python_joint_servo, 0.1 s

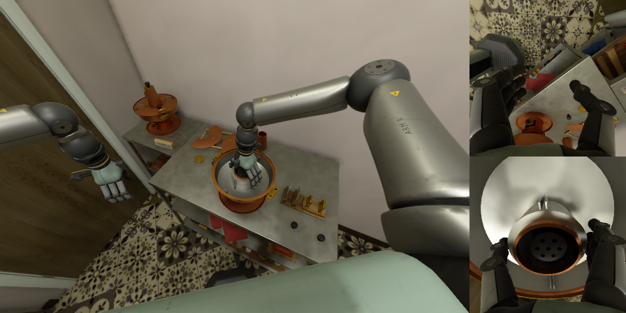R joints 104 24 -120 99 -64 9 -54, 523 -120 156, -1 1 -100, -78 -63 0, 126, tips 0 -73 145, 23 72 147, 0 71 147, -23 71 147. L joints 112 56 -121 106 -75 8 -33, 503 341 210, 0 0 -100, 99 16 0, 74, tips 0 47 145, 23 -44 146, 0 -45 147, -23 -45 147. Torso joints 807. Base. Head -10 48. Camera 133 -12 731, 65 -11 -75, -17 -99 0
right.servo_j([1.808, 0.415, -2.089, 1.735, -1.113, 0.154, -0.950])
right.gripper.move(0.126)
right.move_thumb(0.000, -0.073, 0.145)
right.move_index(0.023, 0.072, 0.147)
right.move_middle(0.000, 0.071, 0.147)
right.move_ring(-0.023, 0.071, 0.147)
left.servo_j([1.958, 0.976, -2.105, 1.857, -1.304, 0.143, -0.569])
left.gripper.move(0.074)
left.move_thumb(0.000, 0.047, 0.145)
left.move_index(0.023, -0.044, 0.146)
left.move_middle(0.000, -0.045, 0.147)
left.move_ring(-0.023, -0.045, 0.147)
torso.move(0.807)
base.move(0.000, 0.000, 0.000)
head.move(-0.172, 0.845)

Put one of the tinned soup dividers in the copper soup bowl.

right.servo_j([1.821, 0.419, -2.082, 1.742, -1.123, 0.163, -0.947])
right.move_thumb(0.000, -0.074, 0.145)
right.move_index(0.023, 0.071, 0.146)
right.move_middle(0.000, 0.072, 0.147)
left.gripper.move(0.075)
